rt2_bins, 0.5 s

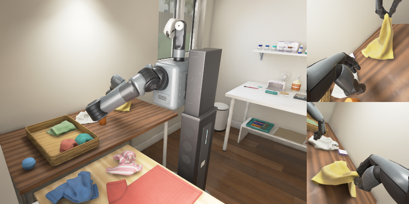R 591 -133 902, 17 12 -98, 82 53 20, 0, tips 17 41 121, 24 56 124, 6 57 123, -13 53 121. L 510 123 867, 1 0 -100, -98 18 -1, 44, tips 17 -16 124, 26 -77 125, 6 -77 125, -15 -78 121. Base. Camera -560 910 1378, 61 -70 -36, -75 -66 2

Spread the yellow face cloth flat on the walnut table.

0 115 101 134 124 136 106 255 128 128 128 128 128 128 128 128 128 128 128 128 128 128 128 128 128 128 138 128 128 128 128 128 128 128 128 128 128 128 128 128 128 128
